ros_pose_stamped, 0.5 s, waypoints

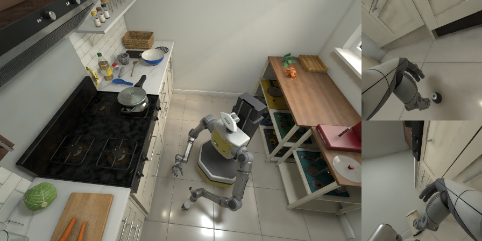R 538 -69 337, 17 99 0, 80 -14 58, 58, tips 13 14 134, 25 88 135, 7 88 135, -11 43 71. L 615 164 117, 0 0 -100, -100 -9 -1, 57, tips 13 -15 134, 25 -88 135, 7 -87 135, -11 -43 71. Base. Camera 865 480 1935, -35 -54 -77, -83 56 -1
right_pose: {position: {x: 0.5385, y: -0.0690, z: 0.3371}, orientation: {x: -0.374, y: -0.599, z: -0.655, w: 0.267}}
right_gripper: {position: 0.0576}
right_thumb: {thumb_x: 0.0126, thumb_y: 0.0140, thumb_z: 0.1337}
right_index: {index_x: 0.0253, index_y: 0.0880, index_z: 0.1351}
right_middle: {middle_x: 0.0067, middle_y: 0.0875, middle_z: 0.1355}
right_ring: {ring_x: -0.0108, ring_y: 0.0435, ring_z: 0.0714}
left_pose: {position: {x: 0.6149, y: 0.1642, z: 0.1172}, orientation: {x: -0.739, y: 0.674, z: -0.001, w: 0.003}}
left_gripper: {position: 0.0567}
left_thumb: {thumb_x: 0.0127, thumb_y: -0.0146, thumb_z: 0.1335}
left_index: {index_x: 0.0254, index_y: -0.0876, index_z: 0.1353}
left_middle: {middle_x: 0.0067, middle_y: -0.0874, middle_z: 0.1353}
left_ring: {ring_x: -0.0111, ring_y: -0.0431, ring_z: 0.0713}
base: {forward: 0.0000, left: 0.0000, turn_left: 0.000}

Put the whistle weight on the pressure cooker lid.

right_pose: {position: {x: 0.5385, y: -0.0691, z: 0.3364}, orientation: {x: -0.374, y: -0.600, z: -0.655, w: 0.267}}
right_gripper: {position: 0.0571}
right_thumb: {thumb_x: 0.0129, thumb_y: 0.0140, thumb_z: 0.1337}
right_index: {index_x: 0.0254, index_y: 0.0876, index_z: 0.1355}
right_middle: {middle_x: 0.0069, middle_y: 0.0875, middle_z: 0.1353}
right_ring: {ring_x: -0.0109, ring_y: 0.0435, ring_z: 0.0711}
left_pose: {position: {x: 0.6117, y: 0.1635, z: 0.0802}, orientation: {x: -0.737, y: 0.675, z: 0.000, w: -0.001}}
left_gripper: {position: 0.0488}
left_thumb: {thumb_x: 0.0127, thumb_y: -0.0206, thumb_z: 0.1335}
left_index: {index_x: 0.0254, index_y: -0.0836, index_z: 0.1353}
left_middle: {middle_x: 0.0067, middle_y: -0.0834, middle_z: 0.1348}
left_ring: {ring_x: -0.0104, ring_y: -0.0432, ring_z: 0.0709}
base: {forward: 0.0001, left: -0.0001, turn_left: 0.000}
